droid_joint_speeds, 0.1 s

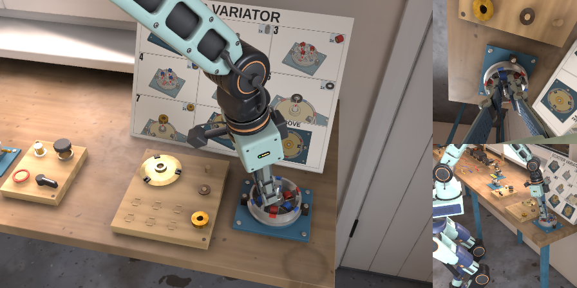R joints 10 34 -11 107 3 28 18, 527 -195 826, 17 -14 -98, 63 78 0, 13. Torso joints 287. Camera 86 -389 1415, 59 40 -71, 55 -84 -1

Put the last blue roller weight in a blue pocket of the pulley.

[-0.01, 0.01, 0.00, -0.01, 0.00, 0.00, 0.01, 0.94, 0.000]
